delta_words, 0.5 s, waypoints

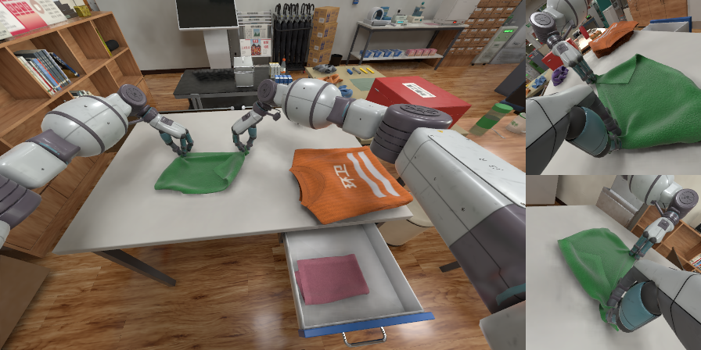R -77 514 620, 0 100 0, -98 0 -18, 0, tips 23 50 153, 30 72 154, 6 65 156. L -356 515 589, 0 100 -1, -100 0 -3, 0, tips 21 -45 154, 30 -66 156, 5 -65 154. Base. Head -6 49. Camera 1350, 0 75 66, 100 0 0

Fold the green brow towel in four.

R down 2 away 4 tipaway 0t502524490i499487495m500488494 L down 1 away 3 tipaway 0t503468487i498523490m502509496 B500500500 E500500
